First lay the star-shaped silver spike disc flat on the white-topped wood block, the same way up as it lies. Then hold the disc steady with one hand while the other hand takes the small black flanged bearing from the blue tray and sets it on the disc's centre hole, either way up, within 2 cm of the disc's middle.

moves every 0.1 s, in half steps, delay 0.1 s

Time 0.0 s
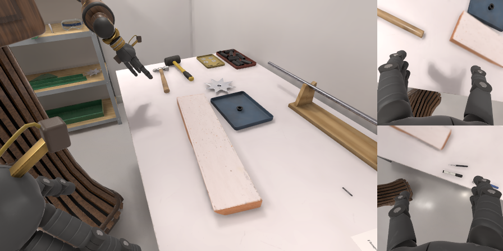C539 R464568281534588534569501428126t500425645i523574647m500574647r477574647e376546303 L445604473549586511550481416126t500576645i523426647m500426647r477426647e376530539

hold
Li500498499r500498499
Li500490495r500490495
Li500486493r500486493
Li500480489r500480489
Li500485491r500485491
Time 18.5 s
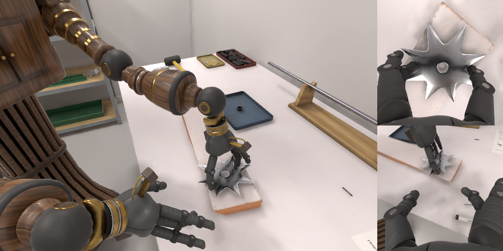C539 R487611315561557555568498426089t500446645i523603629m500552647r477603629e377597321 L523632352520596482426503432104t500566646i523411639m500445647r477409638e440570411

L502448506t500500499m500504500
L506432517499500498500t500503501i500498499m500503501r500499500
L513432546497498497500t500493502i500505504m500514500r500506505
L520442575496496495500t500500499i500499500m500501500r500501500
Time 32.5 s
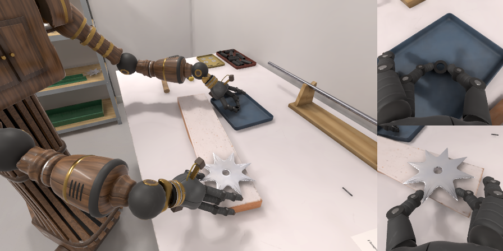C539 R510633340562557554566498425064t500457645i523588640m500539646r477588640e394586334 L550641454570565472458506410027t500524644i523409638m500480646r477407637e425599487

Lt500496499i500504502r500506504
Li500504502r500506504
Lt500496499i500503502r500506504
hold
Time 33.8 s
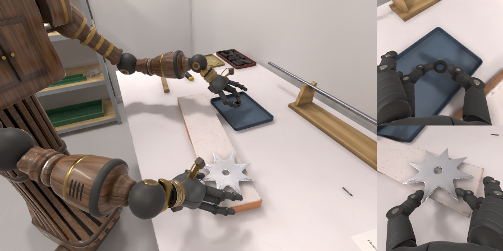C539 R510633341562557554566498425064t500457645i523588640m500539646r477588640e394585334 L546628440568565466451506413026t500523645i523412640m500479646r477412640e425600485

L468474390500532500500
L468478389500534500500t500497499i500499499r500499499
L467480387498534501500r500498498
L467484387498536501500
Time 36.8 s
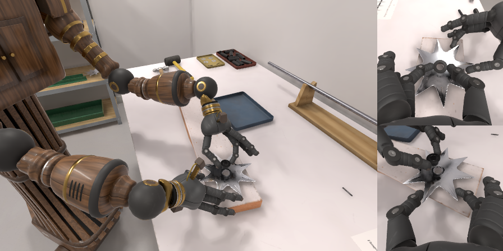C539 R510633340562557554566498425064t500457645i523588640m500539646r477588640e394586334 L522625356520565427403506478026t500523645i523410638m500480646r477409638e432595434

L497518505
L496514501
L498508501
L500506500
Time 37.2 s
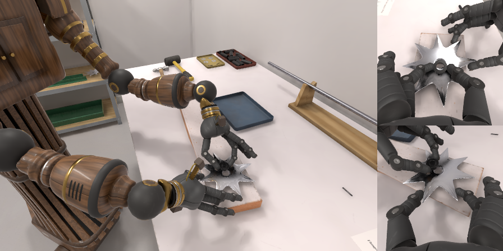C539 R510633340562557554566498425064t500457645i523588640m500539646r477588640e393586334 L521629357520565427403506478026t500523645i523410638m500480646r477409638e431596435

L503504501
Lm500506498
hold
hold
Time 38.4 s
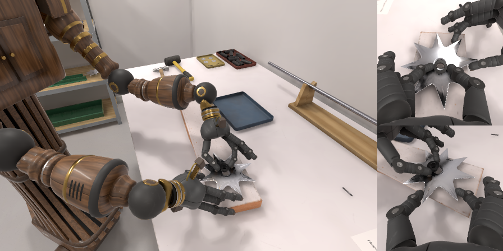C539 R510633340562557554566498425064t500457645i523588640m500539646r477588640e394586334 L522630357520565427403506478026t500523645i523410638m500480646r477409638e432595434

Lt500501500m500501500
Lt500502500m500498500
Lt500503500m500497500
R500498500 L498500501t500504500m500496500
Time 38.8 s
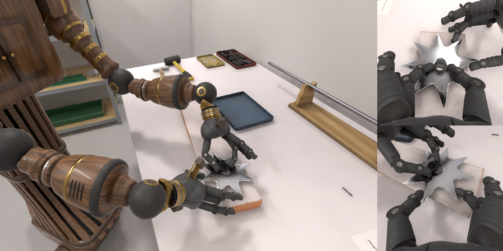C539 R510633341562557554567498425064t500457645i523588640m500539646r477588640e394586335 L522630357521565427403506478029t500525645i523410638m500478646r477409638e431595435

R499500498 L499500496t500509500i500497498m500492500r500497498
Lt500510500i500492495m500492500r500493495
L499500498t500510500i500491493r500491494
Lt500508500i500492494r500492494
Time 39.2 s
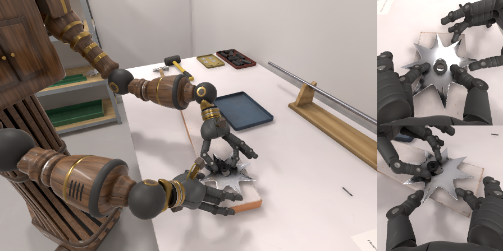C539 R510633340562557554566498425064t500457645i523588640m500539646r477588640e393586334 L522630357520565427403506478044t500532645i523402633m500470646r477403634e432595434

Lr500495496
L499496503
L499490504i500497497r500499499
L500476506t500499500
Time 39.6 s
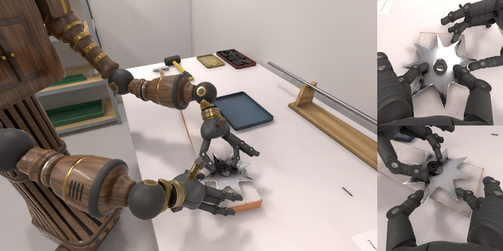C539 R510633340562557554566498425064t500457645i523588640m500539646r477588640e393586334 L522629357520565427403506478050t500537645i523399631m500469646r477398630e432595434

L497460511t500497500
Rt500502500m500496500 L494448525t500496500i500497497
Rt500499500m500499500 L491440543
Rt500498500m500502500 L485438557
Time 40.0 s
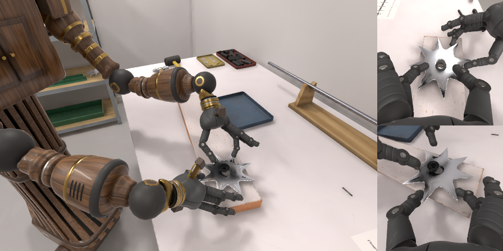C539 R510633340562557554566499425066t500456645i523588640m500539647r477588640e393586335 L521619362521565427403506478047t500534645i523400632m500469646r477398630e431597438

R498498501t500497500m500503500 L483444571
Rt500496500m500504500 L485458570
Rt500492500i500504497m500509500r500504497 L490472560
R499498498i500509494m500509500r500509494 L493482544
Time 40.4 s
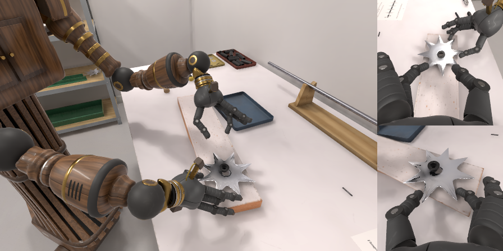C539 R510633340562557554567498425072t500453645i523588640m500542647r477588640e393585334 L517610375521565427403507478047t500533645i523400632m500469646r477398629e431599447

R494494494i500510493m500507500r500510493 L494488532
R486484488i500508495r500508495 L495492518
R477472482i500506495r500506495
R471460476i500505496m500501500r500505496
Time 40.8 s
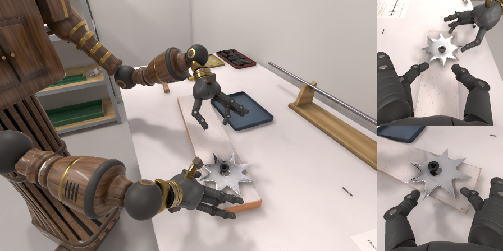C539 R508629338562557554566498425085t500448645i523599632m500550647r477599632e391589334 L517608382521565427403506478047t500533645i523400632m500469646r477398629e431600455

R465444469 L497500497
R459434465 L497498499
R456436462i500501499r500501499
R456448462
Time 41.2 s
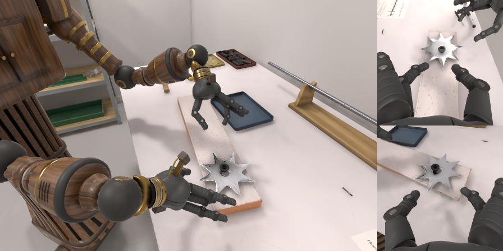C539 R501618331562557553566498425086t500447645i523602629m500551647r477602629e386593333 L516608381520565427403506478047t500533645i523400632m500469646r477398629e430600454

R462462466
R470478474
R479486482 L500500500
R486492490
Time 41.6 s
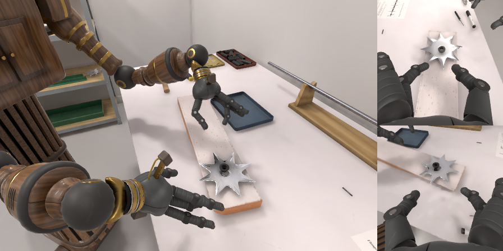C539 R493611325562557554566498425086t500447645i523602629m500551647r477602629e381596328 L517608381520565427403506478047t500533645i523400632m500469646r477398629e431600454

hold
L498498501
L501500497
L501500496
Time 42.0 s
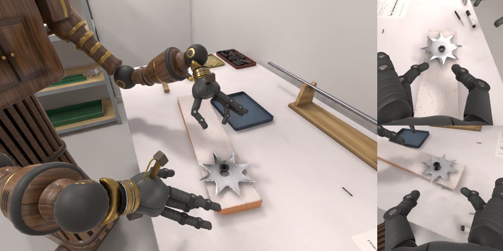C539 R492610324562557554566498425086t500447645i523602629m500551647r477602629e380597327 L516607382521565427403506478047t500533645i523400632m500469646r477398629e430600455

hold
hold
R501498504 L498498501
R501498504
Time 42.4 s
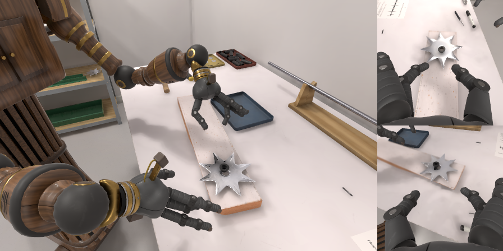C539 R492610324562557554566498425086t500447645i523602629m500551647r477602629e380597327 L516607381520565427403506478047t500533645i523400632m500469646r477398629e430600454

R501498504 L501500502
hold
hold
hold
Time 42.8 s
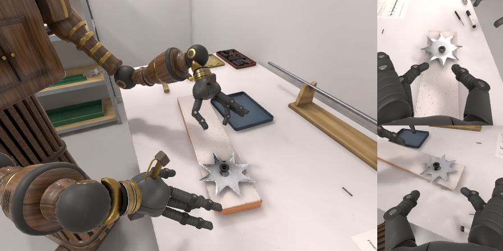C539 R492610324562557554567498425086t500447645i523602629m500551647r477602629e380597327 L517608381520565427403506478047t500533645i523400632m500469646r477398629e431600454

L496498499
R498498501 L496498501
L500500500
L503500501
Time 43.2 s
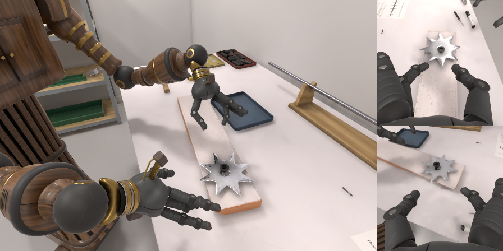C539 R492610324562557554566498425086t500447645i523602629m500551647r477602629e380597327 L516607381520565427403506478047t500533645i523400632m500469646r477398629e430600454

L503500501
hold
hold
R498498501
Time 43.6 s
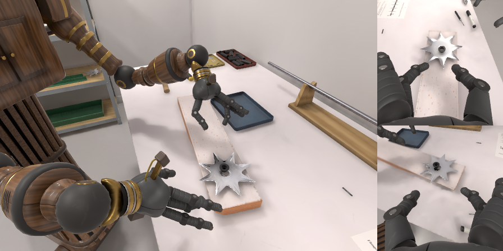C539 R492610324562557554567498425086t500447645i523602629m500551647r477602629e380597327 L516608381521565427403506478047t500533645i523400632m500469646r477398629e430600454

hold
R497500499
hold
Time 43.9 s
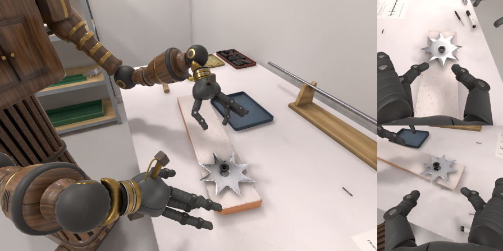C539 R492610324562557554567498425086t500447645i523602629m500551647r477602629e380597327 L516608381521565427403506478047t500533645i523400632m500469646r477398629e430600454

hold
R500498500
hold
L498498501
R498498501
R499500498
hold
hold
R498498501
hold
hold
hold
hold
hold
R499498503
L499498503
R503500503 L501500502
hold
hold
hold
hold
L500500500
L499500498
hold
hold
hold
hold
hold
hold
R498496501 L498498501
L498498501
R499500498 L501500497
R499502498 L501500497
hold
L498498501
hold
hold
hold
R501498502
L499498503
hold
R500498500 L499498503
R503500501 L501500502
hold
hold
hold
hold
L500500500
R499500498 L499500498
hold
hold
hold
hold
hold
L499498503
hold
R498498501 L498498501
R501500496 L501502496
hold
hold
hold
L498498501
hold
hold
hold
R499498503 L499496503
L499498504
L501500504
hold
hold
L498498501
hold
R498500501
L499500498
hold
hold
hold
hold
hold
hold
hold
L499498503
R498496501 L497496503
L498498501
R501500496 L501500496
hold
hold
L498498501
hold
hold
L501500502
hold
hold
hold
hold
hold
R498498501
L498498501
L501500502
L501500502
hold
hold
hold
hold
L499500498
hold
hold
hold
hold
L498498501
hold
R500498500 L498498501
R501500497 L501500497
L503500495
R499500498
hold
hold
hold
hold
L499500504
R499498503
hold
R501498502 L499498498
R503500501 L502500499
L501500502
hold
R499498503
hold
hold
R497500499 L499500498
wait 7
R498496501
done
